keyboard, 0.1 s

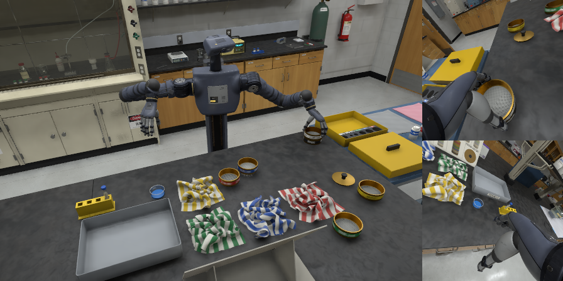R -332 677 1245, 0 100 0, -19 0 -98, 96, tips 15 -12 123, 21 106 124, 4 106 125, -13 107 122, -28 104 102. L 567 839 1405, -18 97 -19, -75 0 66, 96, tips 15 12 123, 22 -103 124, 4 -103 125, -12 -99 122, -28 -97 106. Base. Camera 899, -3 52 85, 100 5 0

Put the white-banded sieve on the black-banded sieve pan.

L> r2 x11
